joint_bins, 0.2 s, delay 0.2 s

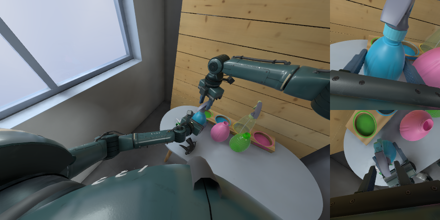R joints 94 14 -104 66 99 -80 -77, 558 -69 192, 0 0 -100, -78 -62 0, 42. L joints 36 13 -71 81 -29 -33 -105, 559 -70 72, 83 -47 -30, -49 -87 1, 80. Torso joints 63. Base. Camera 107 21 582, 67 18 -72, 26 -97 0

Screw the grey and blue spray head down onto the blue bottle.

128 128 128 127 128 128 128 0 128 128 128 128 128 128 128 174 128 128 128 128
